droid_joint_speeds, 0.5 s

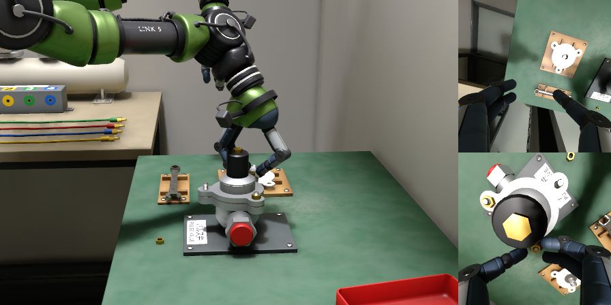R joints -33 2 83 -39 -73 -102, 465 -52 92, 0 0 -100, -79 61 0, 19, tips 0 -18 129, 12 17 131, -12 17 130. L joints 13 -7 111 41 -102 97, 417 224 201, 0 0 -100, 17 -98 0, 58, tips 0 38 145, 12 -37 146, -12 -37 146. Torso joints 816. Base. Camera 366 -1021 457, 6 95 -32, 100 -6 0

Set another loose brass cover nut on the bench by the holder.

[0.00, 0.00, 0.00, 0.00, 0.00, 0.00, 0.92, 0.000, 0.008, 0.000, 0.000, -0.009, 0.000, 0.000, -0.009, 0.000, 0.00, 0.00, 0.00, 0.00, 0.00, 0.00, 0.54, 0.000, 0.000, 0.000, 0.000, 0.000, 0.000, 0.000, 0.000, 0.000, 0.000, 0.000, 0.000, 0.000]
